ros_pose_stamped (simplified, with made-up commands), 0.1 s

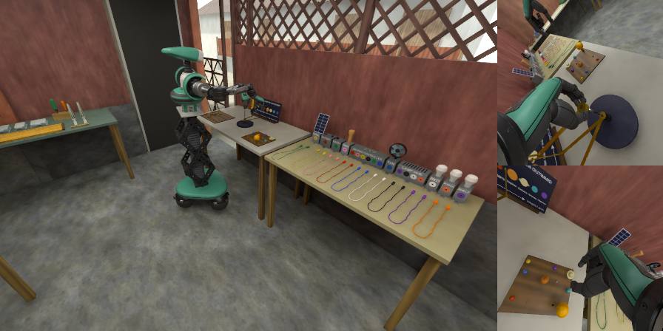R 500 -316 1071, 0 0 -100, 100 2 0, 20, tips 15 22 125, 15 72 125, 6 43 74, -10 40 66, -21 39 60. L 528 63 986, 2 -5 -100, 6 100 -5, 15, tips 15 -33 124, 24 -62 125, 7 -63 125, -10 -42 56, -22 -42 51. Base. Camera -320 -1976 1659, 34 78 -53, 92 -40 -1
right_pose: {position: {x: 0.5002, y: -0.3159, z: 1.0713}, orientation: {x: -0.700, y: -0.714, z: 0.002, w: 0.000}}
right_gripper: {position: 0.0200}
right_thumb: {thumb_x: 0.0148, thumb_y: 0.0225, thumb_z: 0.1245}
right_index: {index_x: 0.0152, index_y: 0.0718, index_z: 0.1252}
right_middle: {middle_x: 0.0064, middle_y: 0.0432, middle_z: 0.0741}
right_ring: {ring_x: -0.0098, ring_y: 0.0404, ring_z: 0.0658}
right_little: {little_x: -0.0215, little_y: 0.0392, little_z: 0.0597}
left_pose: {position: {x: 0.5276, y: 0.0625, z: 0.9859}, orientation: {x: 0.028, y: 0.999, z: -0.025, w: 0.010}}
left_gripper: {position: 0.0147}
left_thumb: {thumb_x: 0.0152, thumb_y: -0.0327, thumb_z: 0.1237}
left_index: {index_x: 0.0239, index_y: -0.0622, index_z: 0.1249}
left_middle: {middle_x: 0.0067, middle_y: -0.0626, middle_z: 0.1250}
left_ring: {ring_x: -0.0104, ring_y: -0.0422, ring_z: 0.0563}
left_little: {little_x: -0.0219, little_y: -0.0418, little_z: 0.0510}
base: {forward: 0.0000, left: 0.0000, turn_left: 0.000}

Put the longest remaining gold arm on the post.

right_pose: {position: {x: 0.5001, y: -0.3158, z: 1.0714}, orientation: {x: -0.700, y: -0.714, z: 0.002, w: 0.000}}
right_gripper: {position: 0.0201}
right_thumb: {thumb_x: 0.0150, thumb_y: 0.0230, thumb_z: 0.1245}
right_index: {index_x: 0.0151, index_y: 0.0722, index_z: 0.1255}
right_middle: {middle_x: 0.0063, middle_y: 0.0433, middle_z: 0.0746}
right_ring: {ring_x: -0.0099, ring_y: 0.0406, ring_z: 0.0655}
right_little: {little_x: -0.0210, little_y: 0.0392, little_z: 0.0592}
left_pose: {position: {x: 0.5275, y: 0.0628, z: 0.9808}, orientation: {x: 0.028, y: 0.999, z: -0.026, w: 0.011}}
left_gripper: {position: 0.0004}
left_thumb: {thumb_x: 0.0180, thumb_y: -0.0577, thumb_z: 0.1136}
left_index: {index_x: 0.0218, index_y: -0.0503, index_z: 0.1209}
left_middle: {middle_x: 0.0059, middle_y: -0.0496, middle_z: 0.1190}
left_ring: {ring_x: -0.0106, ring_y: -0.0424, ring_z: 0.0565}
left_little: {little_x: -0.0215, little_y: -0.0417, little_z: 0.0509}
base: {forward: 0.0001, left: 0.0001, turn_left: 0.000}
